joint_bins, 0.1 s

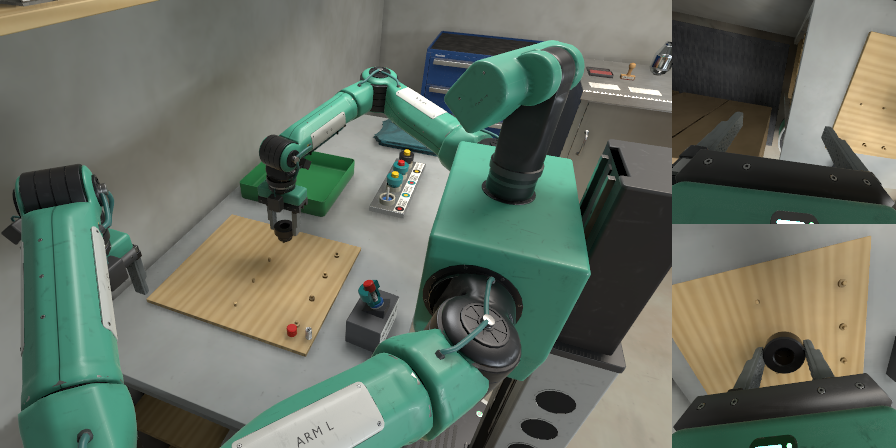R joints 101 37 -102 112 -84 82 -15, 526 -129 121, 0 0 -100, -100 3 0, 53. L joints 104 57 -83 99 -80 106 -136, 571 341 277, 1 0 -100, 0 -100 0, 110. Torso joints 541. Camera 118 619 767, 27 -75 -60, -94 -35 2

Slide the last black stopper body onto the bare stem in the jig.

129 141 127 137 127 130 124 103 128 128 128 128 128 128 128 255 128
